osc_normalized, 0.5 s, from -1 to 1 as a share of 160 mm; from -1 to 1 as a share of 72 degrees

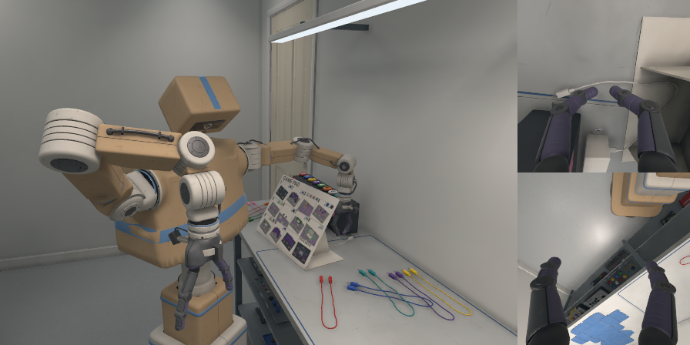R 338 -318 270, 0 0 -100, 0 100 0, 126, tips 0 -74 146, 0 74 147. L 295 600 61, 0 -9 -100, -47 -88 8, 17, tips 0 17 146, 0 -17 146. Base. Camera 763 -779 699, -53 81 -25, 84 54 0

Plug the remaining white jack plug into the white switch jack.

[0.001, 0.000, 0.000, 0.000, 0.000, 0.000, -1.00, 0.000, 0.000, 0.000, 0.000, 0.000, 0.000, 0.183, 0.248, 0.068, 0.055, 0.013, 0.023, 0.72, 0.000, 0.000, 0.000, 0.000, 0.000, 0.000, 0.000, 0.000, 0.000]
